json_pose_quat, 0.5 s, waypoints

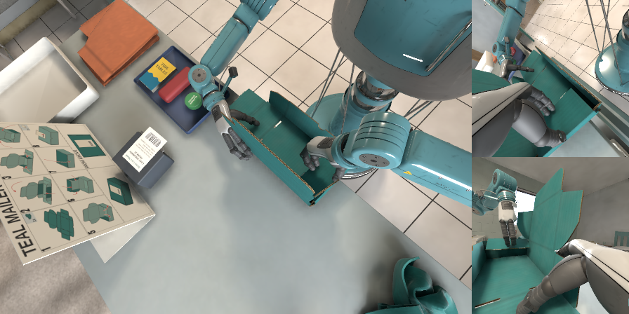R 487 -128 830, -22 74 -63, 71 57 42, 96, tips 30 -14 122, 21 108 123, 4 106 125. L 431 76 879, 16 33 -93, -3 94 33, 44, tips 14 -16 125, 21 -74 125, 4 -74 125. Base. Camera 621 91 1463, -10 -32 -94, -71 69 -15
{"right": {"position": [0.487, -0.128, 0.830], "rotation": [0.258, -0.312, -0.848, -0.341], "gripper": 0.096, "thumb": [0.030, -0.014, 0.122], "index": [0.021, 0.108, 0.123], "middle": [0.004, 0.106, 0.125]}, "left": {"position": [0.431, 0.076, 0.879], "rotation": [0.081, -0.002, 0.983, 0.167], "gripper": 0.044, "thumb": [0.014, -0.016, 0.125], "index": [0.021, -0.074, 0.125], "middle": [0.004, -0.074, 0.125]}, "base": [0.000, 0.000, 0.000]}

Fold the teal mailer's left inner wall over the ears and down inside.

{"right": {"position": [0.484, -0.127, 0.820], "rotation": [0.246, -0.305, -0.851, -0.349], "thumb": [0.012, -0.018, 0.119], "index": [0.022, 0.112, 0.121]}, "left": {"position": [0.431, 0.075, 0.861], "rotation": [0.077, -0.002, 0.983, 0.164], "gripper": 0.033, "thumb": [0.017, -0.025, 0.124]}}
